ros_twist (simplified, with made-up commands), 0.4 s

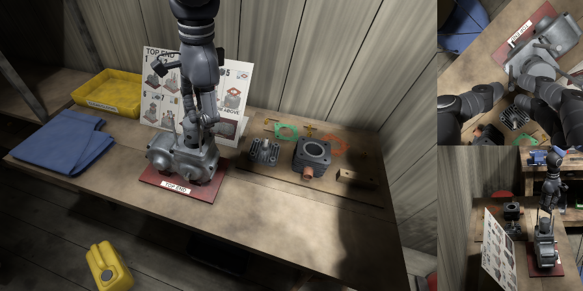R 499 133 282, -1 1 -100, 81 59 0, 15, tips 0 -20 177, 15 19 178, -15 17 178. Base. Camera 134 14 605, 66 15 -74, 21 -98 0

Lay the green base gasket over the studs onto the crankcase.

twist: {linear: {x: -0.006, y: 0.004, z: 0.002}, angular: {x: 0.00, y: 0.00, z: 0.00}}
gripper: {position: 0.014}
thumb: {thumb_x: 0.000, thumb_y: 0.000, thumb_z: 0.000}
index: {index_x: 0.000, index_y: -0.012, index_z: -0.001}
middle: {middle_x: 0.000, middle_y: 0.000, middle_z: 0.000}
cmd_vel: {linear: {x: 0.000, y: 0.000}, angular: {z: 0.000}}
